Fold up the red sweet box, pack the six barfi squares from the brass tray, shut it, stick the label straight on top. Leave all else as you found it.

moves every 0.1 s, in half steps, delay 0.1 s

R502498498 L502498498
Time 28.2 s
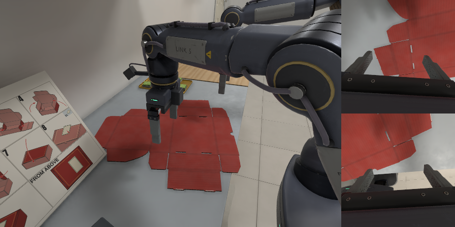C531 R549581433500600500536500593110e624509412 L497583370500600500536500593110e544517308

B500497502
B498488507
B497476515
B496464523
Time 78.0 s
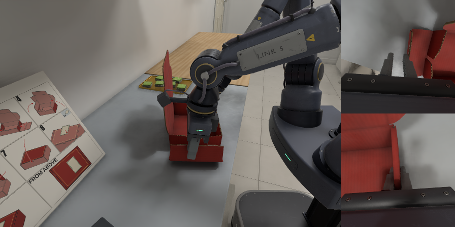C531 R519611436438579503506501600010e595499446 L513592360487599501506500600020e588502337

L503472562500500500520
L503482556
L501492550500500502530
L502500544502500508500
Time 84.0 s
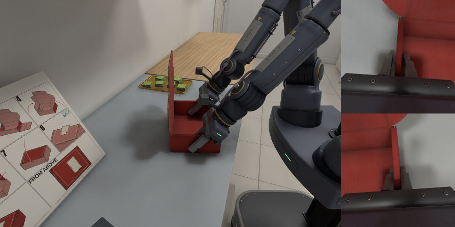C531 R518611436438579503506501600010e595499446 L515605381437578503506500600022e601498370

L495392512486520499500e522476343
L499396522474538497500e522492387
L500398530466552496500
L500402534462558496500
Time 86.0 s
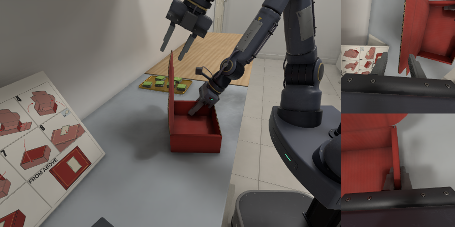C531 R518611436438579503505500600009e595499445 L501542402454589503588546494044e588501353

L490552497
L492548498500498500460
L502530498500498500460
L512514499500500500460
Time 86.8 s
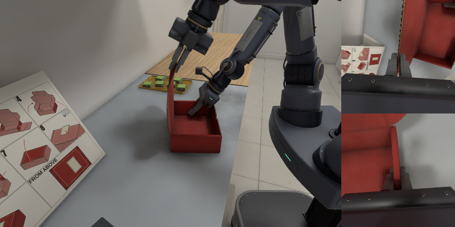C531 R518611436438579503506501600010e595499446 L503553402454589502588546496003e590500351

L474510503501500512500
L438518505501500524500
L420530506500500530500
L420542506500500530500
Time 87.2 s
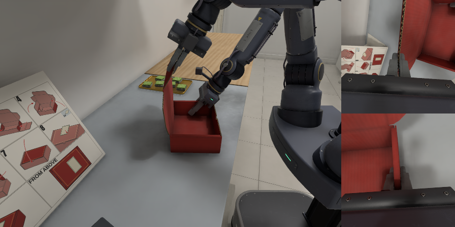C531 R518611436438579503505500600010e595499445 L496554402444583503583556496002e589501352

L426552504501500528500
L432562504501500526500
L442568503501500524500
L450572503501500524500
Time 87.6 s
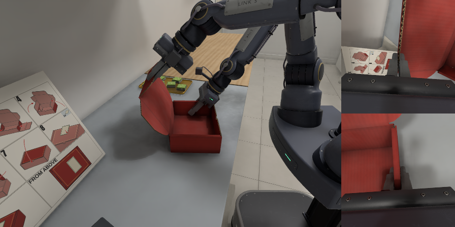C531 R518611436438579503505500600010e595499445 L481563403428569504569572497002e584503358

L458578502501500524500
L466578502501500522500
L478566501499500516500
L488550501499498512500
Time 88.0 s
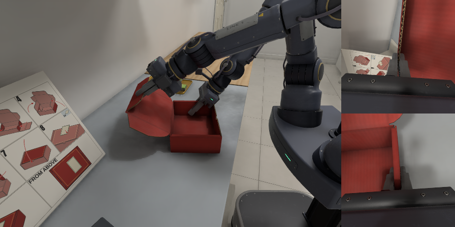C531 R518611436438579503505500600010e595499445 L473577403417556505555583497002e583507372

L492540500499498510500
L494538500500498508500
L504510500498498508500
L524460499498498506500e539480512
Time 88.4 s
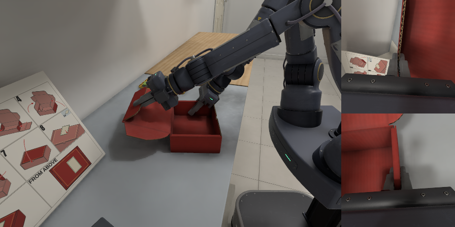C531 R518611436438579502506501600010e595499446 L471584403413550505550587497002e585511385

L544424496500498504500e564458493
L558414495e568448462
L568426496
L578436496
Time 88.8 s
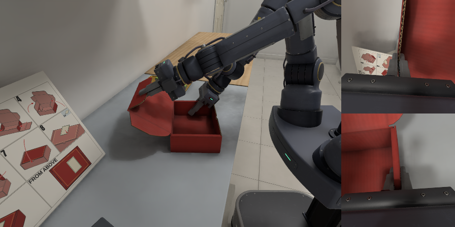C531 R518611436438579502506501600010e595499446 L480569403412547505547588497002e598501378

L586448497
L592460497
L598474497
L602486495
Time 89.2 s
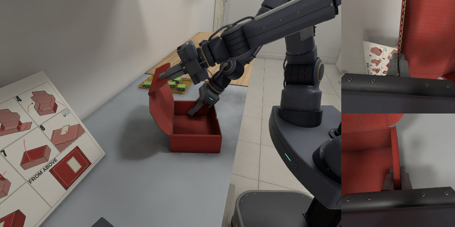C531 R518611436438579502506501600010e595499446 L498558402411546504546589498002e612494365

L582496496500500498528
L544502498
hold
hold
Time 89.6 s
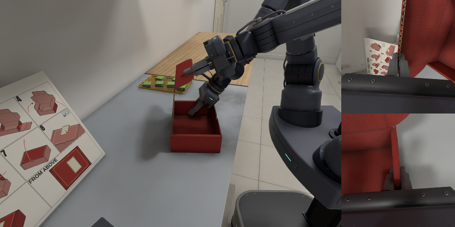C531 R518611436438579502506501600010e595499446 L511557401412546504546589498002e618492358

hold
hold
hold
hold
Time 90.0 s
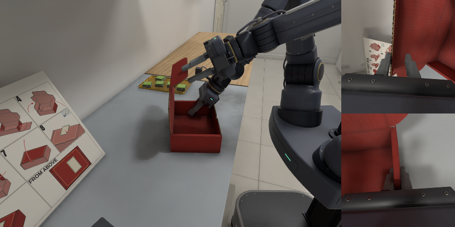C531 R518611436438579503506501600010e595499446 L511557401412547504547588497030e618492358

hold
hold
R500500500500500500500
hold
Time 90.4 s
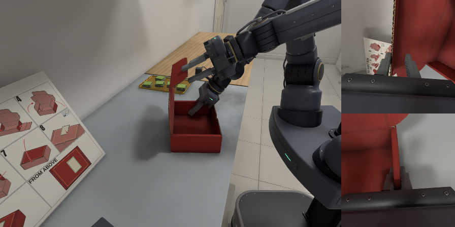C531 R518611436439579503505501600010e596499443 L511557401412547504547588498030e618492358

hold
hold
R502498500500500500500
hold
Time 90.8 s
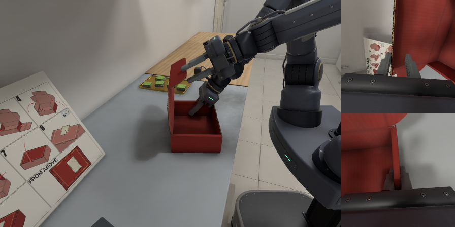C531 R519611436440580502505501600010e597499441 L511557401412547504547588498030e618492358

hold
R500498500
R500498500500500502513
hold
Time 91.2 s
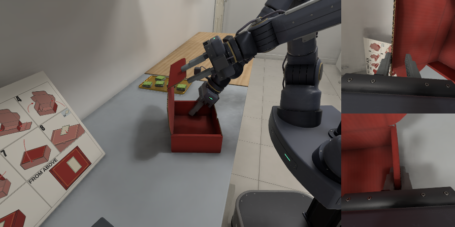C531 R519611436441581502505501600010e597499440 L511557401412547504547588498030e618492358

hold
hold
hold
hold
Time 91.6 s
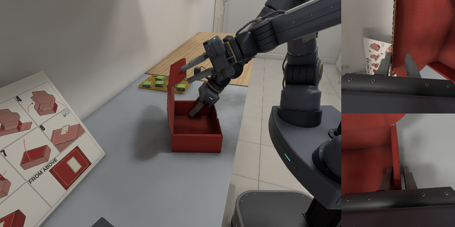C531 R519611436442581502505501600023e597499439 L511557401412547504547588498030e618492358

hold
hold
hold
hold
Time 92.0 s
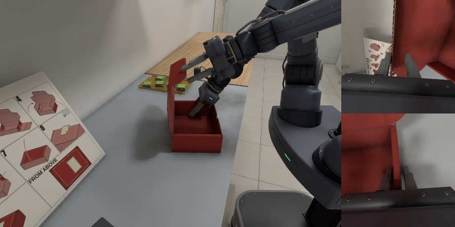C531 R519611436442581501505502600023e597499438 L511557401412547504547588498030e618492358

L504498500
hold
hold
hold
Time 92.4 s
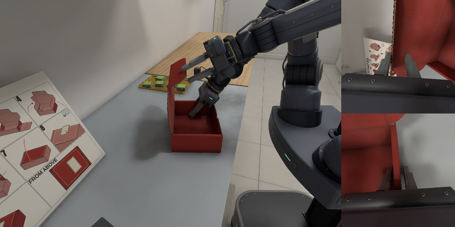C531 R519611436442582501505502600023e597499438 L511557401412547504547588498030e618492358

R498488502e508498494 L512494499
R492474502502500506500e519496489 L520490497
R490464497e516488541 L526486497
R492460502e510482581 L526486499
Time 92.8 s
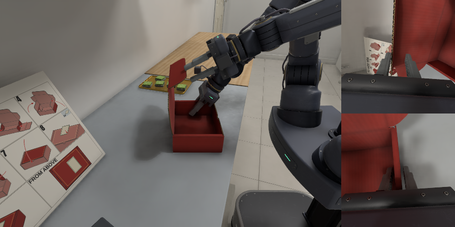C531 R519609436441581502505501600023e600498439 L514555400412547504547588498030e620492354

R494462504e513486565 L526486501
R496470500e510492545 L526486495
R496456498500500500500e517492559 L523486485500500494506
R494422500e534490582 L522482469503502484500
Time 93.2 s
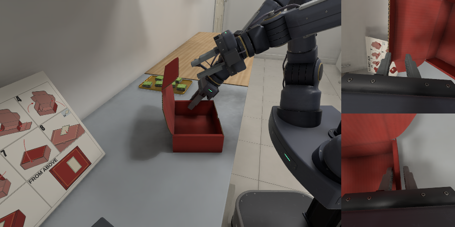C531 R518601437440580502505501600023e603496452 L519552400413548505548588498030e623491348

R490410507500500500535 L513484451505506474500
R483422521500500498500 L501488436508508468500
R468454540500502494500 L488496431508508464506
R453488566498502492500 L478502431508506462500
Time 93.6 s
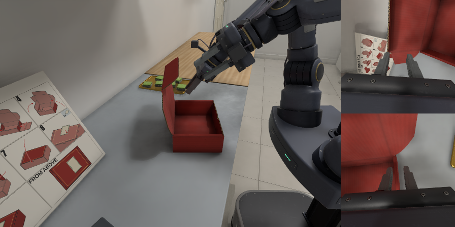C531 R513586441442581503506501600038e608495465 L519550387425565511566575499042e623493334

R442510581499502490500 L469510434508508464500
R439518587499502490500 L459518436508508464500
R439518587501504490500 L449528435508508464500
R439518587501504490500 L441534439510508462500
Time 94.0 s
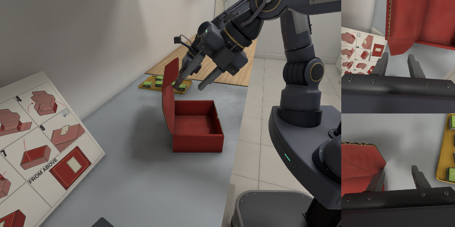C531 R501589458448586503508501600058e598500470 L511554374445581518583556499042e616493336

R439518585499502490500 L437540441510510462500
R441518585499502490500 L435540443510510464500
R439518587501504490500 L433540436508508464500
R442516583501504490500 L435538439508506466500
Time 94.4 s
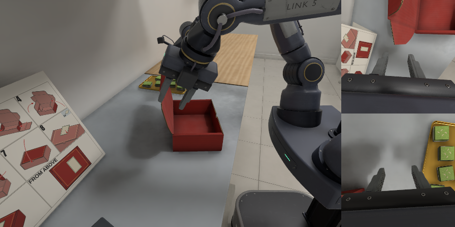C531 R488593476455589503510501599058e586508476 L497562361470592527595532497042e593499343

R441516585499504490500 L450530451507506472500
R439516587499504490500 L475516473
R441516585501502490500
R444514583501502490500 L504496500
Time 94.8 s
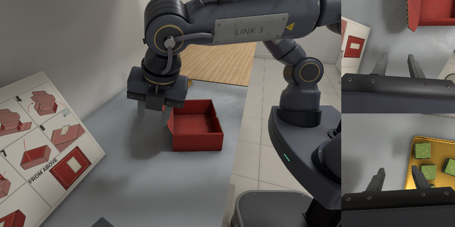C531 R475596493463593504512501599058e573521481 L490566355482594531598520495042e579507342

R448524577501504490500
R459540560500504494500
R474536539500502498500
R489518517
